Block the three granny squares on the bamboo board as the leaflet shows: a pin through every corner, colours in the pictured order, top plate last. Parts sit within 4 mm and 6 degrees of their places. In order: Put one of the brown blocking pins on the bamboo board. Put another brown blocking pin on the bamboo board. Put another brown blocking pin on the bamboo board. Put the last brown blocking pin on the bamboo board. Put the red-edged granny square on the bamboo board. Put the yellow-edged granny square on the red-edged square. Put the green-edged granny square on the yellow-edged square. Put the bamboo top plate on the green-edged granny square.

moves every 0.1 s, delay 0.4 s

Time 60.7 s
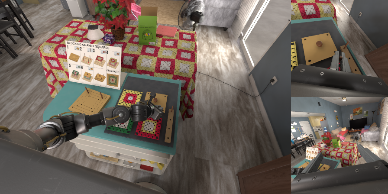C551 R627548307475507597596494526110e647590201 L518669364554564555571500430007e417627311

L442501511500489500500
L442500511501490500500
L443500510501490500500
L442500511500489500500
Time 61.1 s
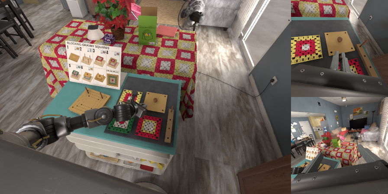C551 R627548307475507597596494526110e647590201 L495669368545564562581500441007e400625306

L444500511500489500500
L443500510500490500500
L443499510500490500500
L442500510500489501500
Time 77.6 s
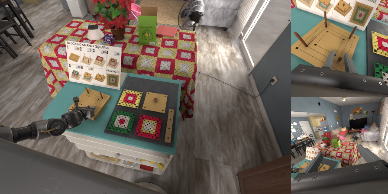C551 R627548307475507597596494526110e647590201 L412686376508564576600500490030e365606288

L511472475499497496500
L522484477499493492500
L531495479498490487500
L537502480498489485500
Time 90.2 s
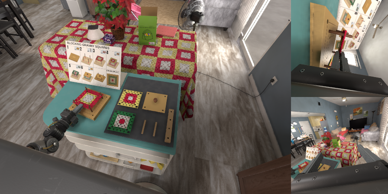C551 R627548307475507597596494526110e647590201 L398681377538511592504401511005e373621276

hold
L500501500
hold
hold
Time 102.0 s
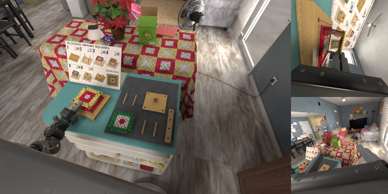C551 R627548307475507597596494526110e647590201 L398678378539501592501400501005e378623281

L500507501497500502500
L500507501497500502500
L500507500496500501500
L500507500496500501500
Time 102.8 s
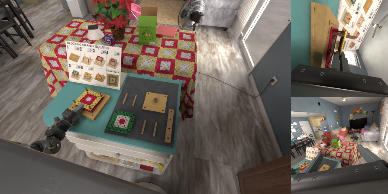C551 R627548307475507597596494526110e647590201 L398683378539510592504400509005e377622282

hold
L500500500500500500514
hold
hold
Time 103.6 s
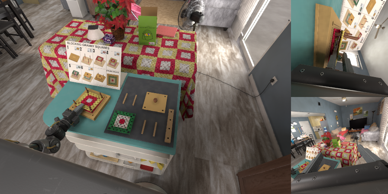C551 R627548307475507597596494526110e647590201 L398685379539512591505401511019e377622282

L500502502485500507500
L500502500484500507500
L499502498484500506500
L499501497484500506500
L498501496484500507500
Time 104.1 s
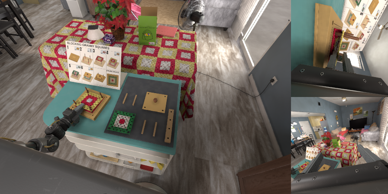C551 R627548307475507597596494526110e647590201 L399685379538519590508402518019e372617283

L498501495484501507500
L498502494484501506500
L498501494485500506500
L495495489489500504500
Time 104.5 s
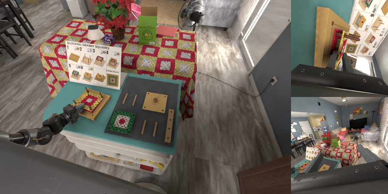C551 R627548307475507597596494526110e647590201 L398686378534545583517411541019e362601288

L494487483495499502500
L504482475500498500500
L519480469501497500500
L535486466501496500500e495493495
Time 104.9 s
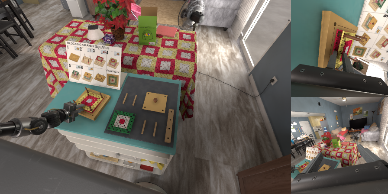C551 R627548307475507597596494526110e647590201 L398686376530564571525423559019e358592291

L544493468501496500500e502508497
L550499469501496499500
L550499469501496499500
L550499468501496499500
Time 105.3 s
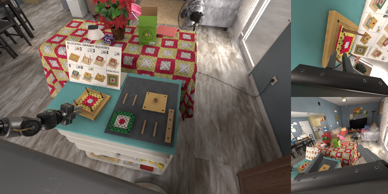C551 R627548307475507597596494526110e647590201 L401679365527565571524424561019e354585288

L549499468501496500500
L550499469501497500500
L549499469501497500500
L550500469501496499500
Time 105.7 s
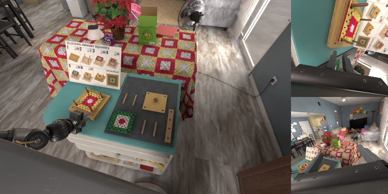C551 R627548307475507597596494526110e647590201 L420678352523564573520423561019e357596285

L549503470501495499500
L542512478501496500500e548550475
L534521487501497500500
L522524498
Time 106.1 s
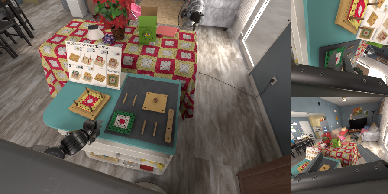C551 R627548307475507597596494526110e647590201 L438677341520563575517423561019e364610280

L510522503
L502513504
L500505501
hold
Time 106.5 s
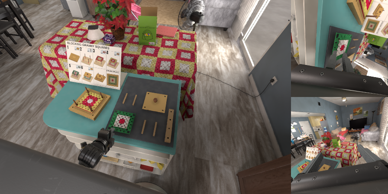C551 R627548307475507597596494526110e647590201 L456683332517563576513422561019e384631270

hold
hold
L500506507
L501511512500501500500
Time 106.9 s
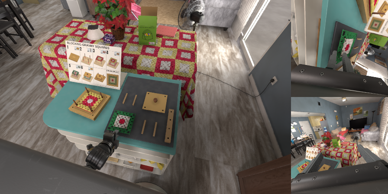C551 R627548307475507597596494526110e647590201 L458688333517562576513422561019e386632270

L501511513
L501508509
L502504507
L502501508
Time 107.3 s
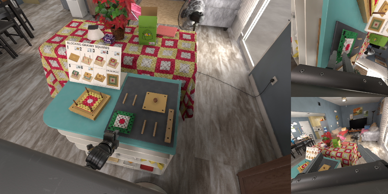C551 R627548307475507597596494526110e647590201 L458689334517562576513422561019e386632271

L503500511
L503500514
L504500516
L504500517
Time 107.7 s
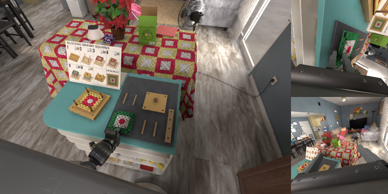C551 R627548307475507597596494526110e647590201 L458692338517562576513422561019e386632273

L504500517
L504499517
L503499516
L503500515
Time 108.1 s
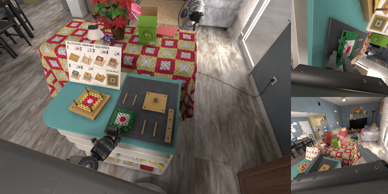C551 R627548307475507597596494526110e647590201 L460692344517562576513422561019e388632277

L502500510
hold
hold
L500499500500500500481
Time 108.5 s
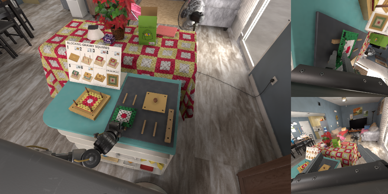C551 R627548307475507597596494526110e647590201 L461692350517562576513422561019e389631280

hold
hold
hold
hold
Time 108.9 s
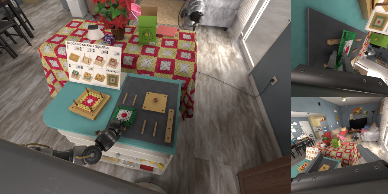C551 R627548307475507597596494526110e647590201 L462692352517563576514422561019e389631282

hold
L500496498505500499500
L499488496513500497500
L498483494517500497500e503506486
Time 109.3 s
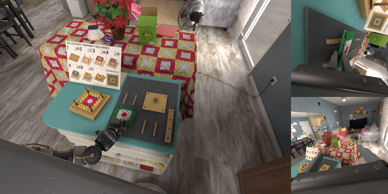C551 R627548307475507597596494526110e647590201 L462691353517561577513421560013e390631282

L497482494518500497500
L496482495517500496500
L494481496517500496500
L490473498517500496500
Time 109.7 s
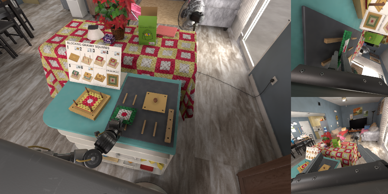C551 R627548307475507597596494526110e647590201 L462688353519552583511415551010e390633279

L486470500516500497500
L477471504513501497500
L468477510510502498500
L457484517506503498500e468475512
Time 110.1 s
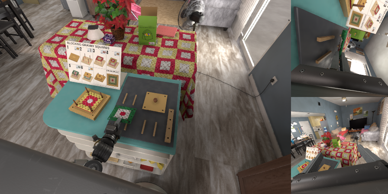C551 R627548307475507597596494526110e647590201 L460679350521526594506403525005e391635273

L451492522503504499500e466470515
L447497524502505500500e467468514
L447500524501505500500e471470512
L447500525500504500500
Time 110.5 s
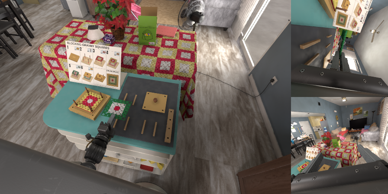C551 R627548307475507597596494526110e647590201 L450668353524510597502400509005e382628274

L448500525500504500500
L448501524500505500500
L448502524501505500500
L452505522500504500500
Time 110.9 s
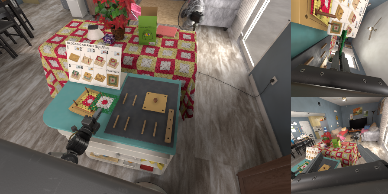C551 R627548307475507597596494526110e647590201 L429667363530507595502400506005e370616279

L459508518500503500500
L474513511500502500500
L487514506
L496510502
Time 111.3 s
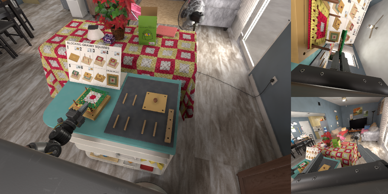C551 R627548307475507597596494526110e647590201 L408668373537506593502400505005e366611282

L499504501
hold
hold
L500500501
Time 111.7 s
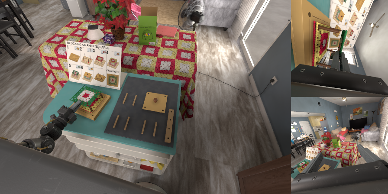C551 R627548307475507597596494526110e647590201 L398673377539506592502400505005e370615282

L500501502501500500500
L501502504503500499500
L502502504503500499500
L502502503502500499500
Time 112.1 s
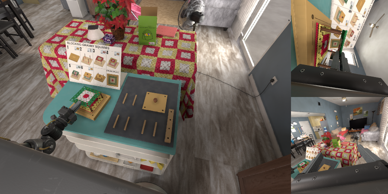C551 R627548307475507597596494526110e647590201 L398673377539506592502400505005e370615283

L500504501
L500506500
L500506500
L500506500
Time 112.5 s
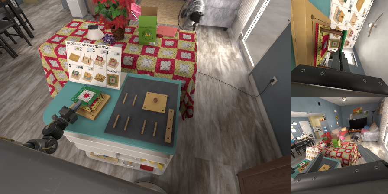C551 R627548307475507597596494526110e647590201 L399674378539502592501400502005e373618283

L500506500
L500506500
L500506501499500500500
L500507501498500501500
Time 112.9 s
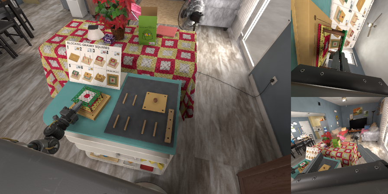C551 R627548307475507597596494526110e647590201 L399676379539502592501400502005e376621283

L500507501497500501500
L500507500497500502500
L500507500497500501500
L500506500497500501500
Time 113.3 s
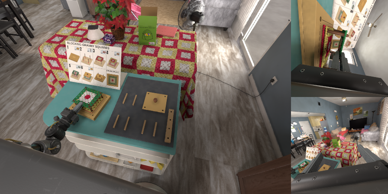C551 R627548307475507597596494526110e647590201 L399679379539503592501400503005e378623283

L500507500497500501500
L500506500
L501504500499500501500
hold
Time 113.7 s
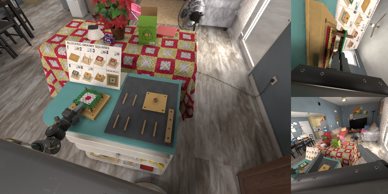C551 R627548307475507597596494526110e647590201 L399681379539507592503400506005e378622283

hold
hold
L500500500500500500514
hold
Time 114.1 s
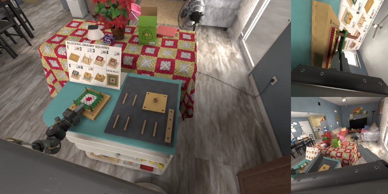C551 R627548307475507597596494526110e647590201 L399683379539510592504400509005e378622284

hold
hold
L500500500498500500500
L500500501493500502500
L500500502488500505500
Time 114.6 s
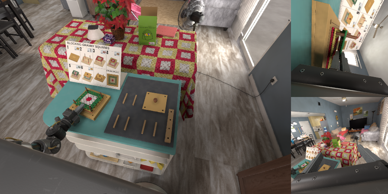C551 R627548307475507597596494526110e647590201 L399683379539510592504401509018e378622284

L499500501485500507500
L500501500483500507500e473460515
L499501498483500507500
L499501497483500507500
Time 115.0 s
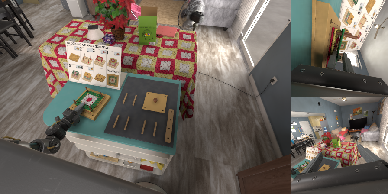C551 R627548307475507597596494526110e647590201 L399683379538516591506401515019e372616285

L498502494484501507500
L497501493484501507500
L497502492483500507500
L497500492485500506500
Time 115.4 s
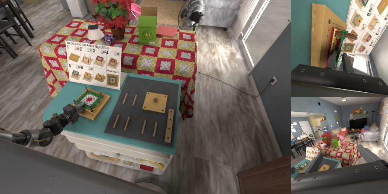C551 R627548307475507597596494526110e647590201 L399684379535540585515408537019e363601290

L495493489491502505500
L494483487497504505500
L495468486502507507500
L499458488504509510526
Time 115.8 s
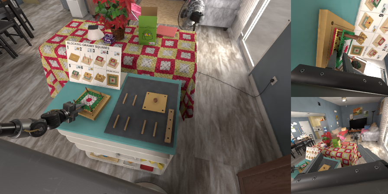C551 R627548307475507597596494526110e647590201 L398685376530561573524421556019e358591293

L512460492505511512500
L528471498505512513500
L543485503505512513500
L551494507505512513500
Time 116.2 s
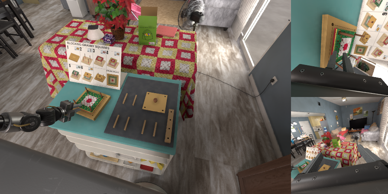C551 R627548307475507597596494526110e647590201 L396676371529566570534425556019e352578291

L555499507504512512500
L556499508504512512500
L556498508505511512500
L556498507505511512500e524526523
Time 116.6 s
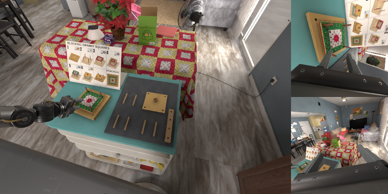C551 R627548307475507597596494525110e647590201 L405666370528566570553429546045e352575292

L555499507504511512500
L556499508504511512500
L555500508504511512500
L555500508505511512500
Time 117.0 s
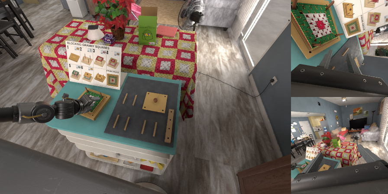C551 R627548307475507597596494525110e647590201 L430665374528567569573439529045e361589300

L555502507505511512500
L555505507504511512500
L555507508504511512500
L555508509505512512500e547514525
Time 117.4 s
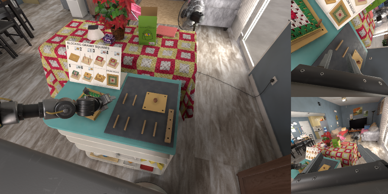C551 R627548307475507597596494525110e647590201 L453665377528567569586451513045e374599310

L554511509505512513500
L552513509505512513500
L552516508504512512500
L550517508504511512500
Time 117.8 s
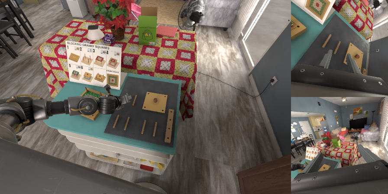C551 R627548307475507597597494525110e647590201 L472667379527567569593464498045e387606317

L546517508504510511500
L540517507504509510500
L530514505503507508500
L520510503502505506500
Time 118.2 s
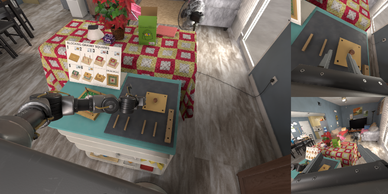C551 R627548307475507597597494525110e647590201 L496673384527568569596484478045e413611328

L510505501501503503500
hold
hold
hold
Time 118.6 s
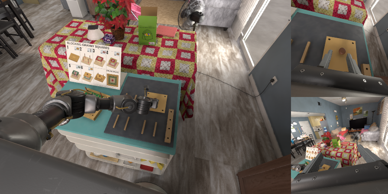C551 R627548307475507597597494525110e647590201 L510679386526568569594497467045e427612330

L500501501
L501506504
L503512508
L504515510
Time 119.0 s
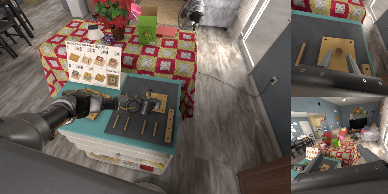C551 R627548307475507597596494526110e647590201 L513680387526568569594500465045e430612330

L504515510
L503512509
L503509508
L502507507
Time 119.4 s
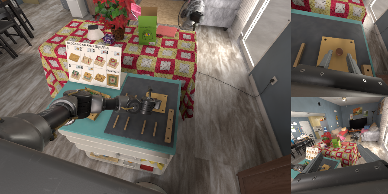C551 R627548307475507597596494526110e647590201 L514683389526568569594500465045e434613330

L502507506
L501504504
hold
L500500500
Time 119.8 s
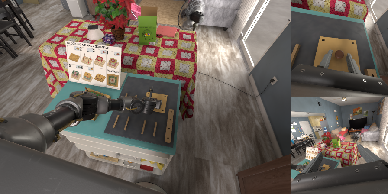C551 R627548307475507597596494526110e647590201 L515688393526568569594500465045e438613329

L500500500500500500460
L500500500500500500460
L500500500500500500460
L500500500500500500468
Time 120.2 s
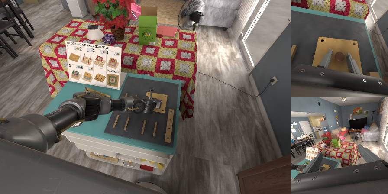C551 R627548307475507597596494526110e647590201 L516689394526568569594500465045e440614329

hold
hold
hold
hold
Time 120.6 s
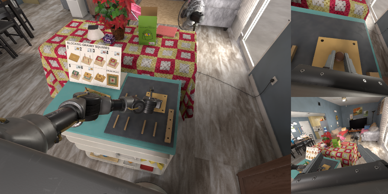C551 R627548307475507597596494526110e647590201 L516690394526568569594500465026e440614329

L499492499
L497483497
L492473493
L485470488500501500500
L477464482500502500500
L470463479500503500500
L462466481500503500500
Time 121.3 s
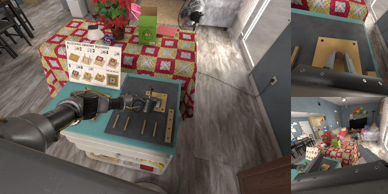C551 R627548307475507597596494526110e647590201 L515685393526568569594500465026e437613330

L454473486500503500500
L448483493
L444491500500502500500
L443497504500503500500
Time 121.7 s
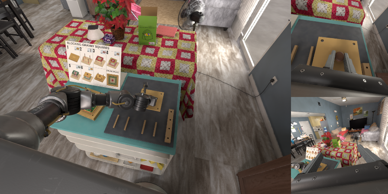C551 R627548307475507597596494526110e647590201 L503670385528568568592500462026e417607332

L442499506
L443500506500503500500
L443500506
L443500506500503500500
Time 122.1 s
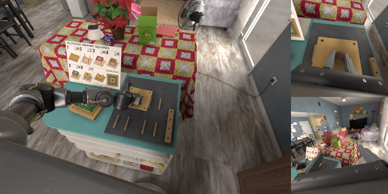C551 R627548307475507597596494526110e647590201 L482665384530568567591501459026e396600328

L444500506
L443500506500502500500
L443500506501502500500
L444500506501503500500
